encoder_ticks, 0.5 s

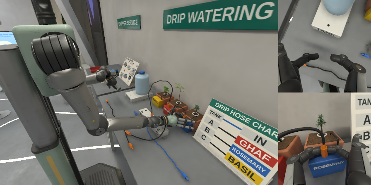R joints 6 -7 -5 67 17 12 88, 699 -212 888, 98 -18 -8, -18 -98 2, 9, tips 0 -16 128, 23 84 143, 0 11 129, -23 89 140. L joints -15 24 -18 133 79 -89 55, 400 327 940, 43 13 -89, 29 -96 1, 28, tips 0 23 129, 23 -103 129, 0 -22 130, -23 -102 129. Torso joints 861. Base. Camera 115 -714 1452, 38 80 -46, 90 -44 -3
2117,1972,1997,2814,2237,2189,3044,9,0,-16,128,23,84,143,0,11,129,-23,89,140,1873,2317,1847,3556,2948,1040,2674,28,0,23,129,23,-103,129,0,-22,130,-23,-102,129,861,0,0,2048

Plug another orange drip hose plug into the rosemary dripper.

2116,1971,1998,2811,2236,2184,3043,0,0,-3,120,23,89,139,0,-9,117,-23,89,140,1875,2320,1845,3556,2946,1038,2678,28,0,23,128,23,-103,129,0,-22,130,-23,-102,129,861,0,0,2048
